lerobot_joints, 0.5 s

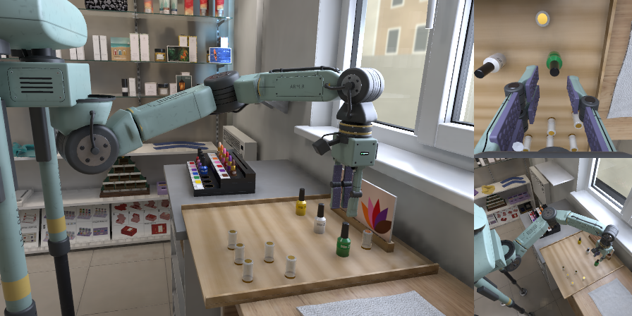R joints -25 108 88 83 -108 -94 -59, 765 -178 126, -1 0 -100, 1 -100 0, 35. Torso joints 609. Base. Camera 390 -801 402, 21 95 -25, 98 -21 2
{"j1.pos": -24.6, "j2.pos": 107.7, "j3.pos": 88.4, "j4.pos": 82.6, "j5.pos": -107.8, "j6.pos": -94.1, "j7.pos": -59.3, "grip.pos": 29, "t1.pos": 609.3, "forward.pos": 0.0, "left.pos": 0.0, "turn_left.pos": 0.0}

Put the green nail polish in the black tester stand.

{"j1.pos": -24.7, "j2.pos": 106.5, "j3.pos": 89.0, "j4.pos": 83.4, "j5.pos": -106.4, "j6.pos": -92.7, "j7.pos": -59.8, "grip.pos": 29, "t1.pos": 609.4, "forward.pos": 0.0, "left.pos": 0.0, "turn_left.pos": 0.0}
